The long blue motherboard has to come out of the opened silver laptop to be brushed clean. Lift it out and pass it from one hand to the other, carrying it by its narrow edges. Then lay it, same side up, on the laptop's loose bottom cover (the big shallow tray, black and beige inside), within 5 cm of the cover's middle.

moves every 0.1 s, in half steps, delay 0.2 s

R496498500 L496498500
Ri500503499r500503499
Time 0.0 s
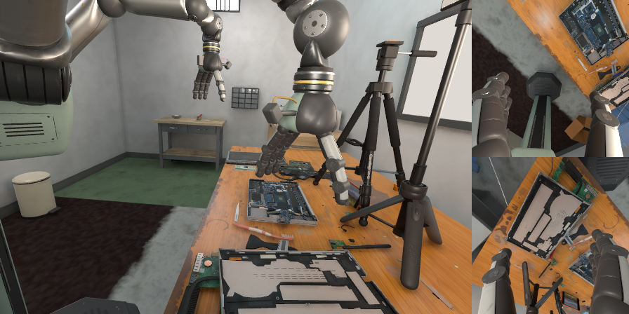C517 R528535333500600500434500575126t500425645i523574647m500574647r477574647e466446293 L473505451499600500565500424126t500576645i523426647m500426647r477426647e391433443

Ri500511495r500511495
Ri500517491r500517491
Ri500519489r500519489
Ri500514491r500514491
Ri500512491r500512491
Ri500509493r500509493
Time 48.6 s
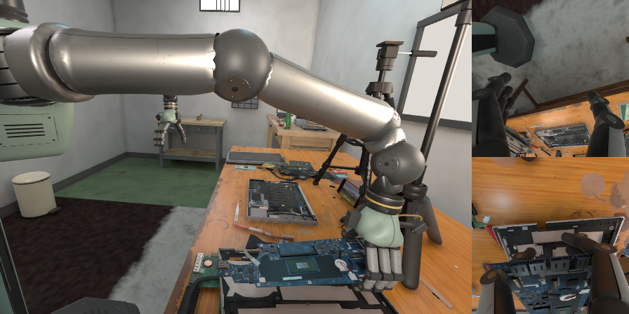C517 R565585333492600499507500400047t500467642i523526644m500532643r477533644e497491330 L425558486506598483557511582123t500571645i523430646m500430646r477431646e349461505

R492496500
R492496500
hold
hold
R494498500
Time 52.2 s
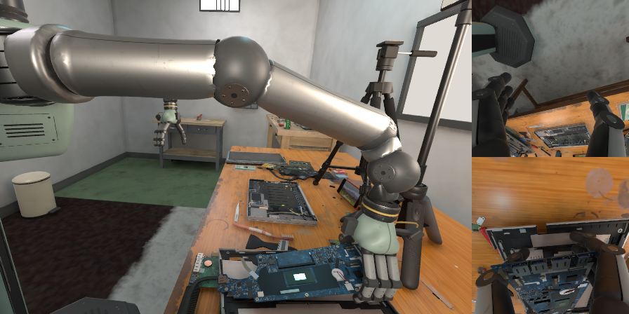C517 R565589333492600499507500400080t500452644i523546646m500549646r477550646e497494331 L425558486506598483557511582123t500571645i523430646m500430646r477431646e349461505

Rt500481498i500523497m500512500r500508500
Rt500490499i500512498m500506500r500509500
Rt500490498i500500501r500508500
Rt500498500i500493503r500504500
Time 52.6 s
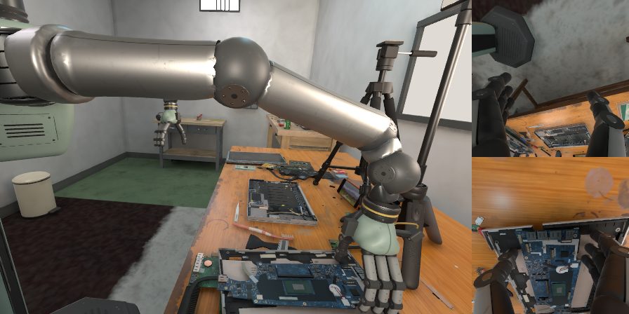C517 R565589333492600499507500400117t500432644i523575644m500567646r477563647e497494331 L425558485506598483557511582123t500571645i523430646m500430646r477431646e350461505

Rt500500501i500492503
Rt500502501r500499500
hold
hold
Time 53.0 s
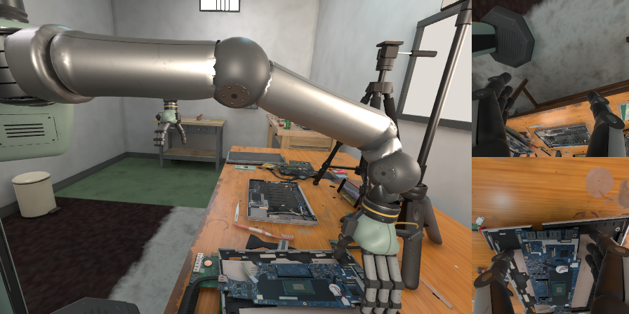C517 R565589333492600499507500400119t500431645i523568647m500567646r477567647e497494331 L425558486506598483557511582123t500571645i523430646m500430646r477431646e349461505

Ri500498500
Rt500501500
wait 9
Ri500499501
hold
hold
hold
hold
R494482500i500499500
R492464502
R486444506500500498500
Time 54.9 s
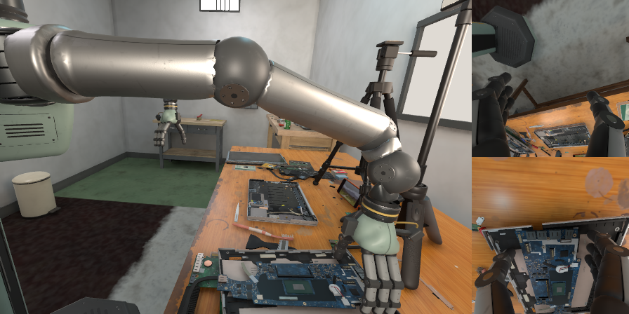C517 R564588333492600499507500400118t500432645i523566647m500567646r477567647e497493330 L425558486506598483556511582123t500571645i523430646m500430646r477431646e349461505

R476432513i500501499
R457428528
R439432542
R430434549
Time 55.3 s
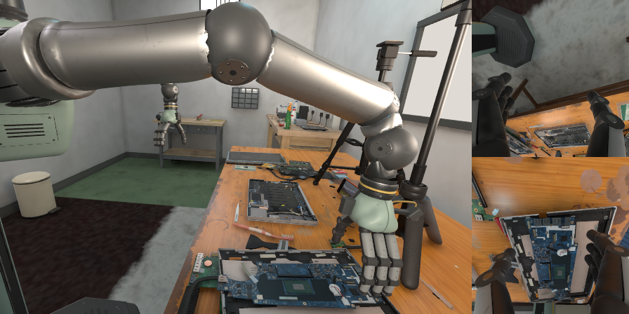C517 R560576337492600499507500400118t500432645i523566647m500567646r477567647e495482322 L425558486506598483557511582123t500571645i523430646m500430646r477431646e349461505

R430438547
R434440546500500500500
R439446542
R453460532
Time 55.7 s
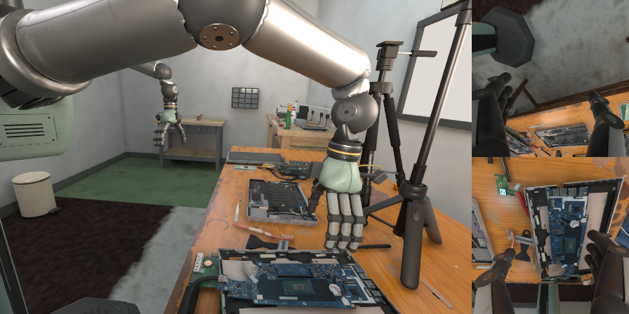C517 R546563348493600500507500400118t500432645i523567646m500567646r477567647e490475310 L425558486506598483557511582123t500571645i523430646m500430646r477431646e350461505

R467472521
R482486511
hold
hold
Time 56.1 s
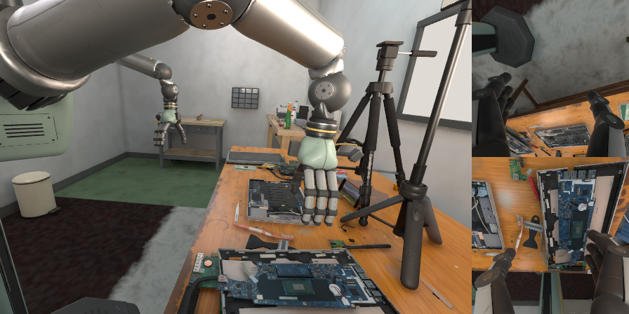C517 R538556353492600500507500400118t500432645i523567646m500567646r477567647e488472308 L425558486506598483557511582123t500571645i523430646m500430646r477431646e350461505

hold
R496496500
hold
hold
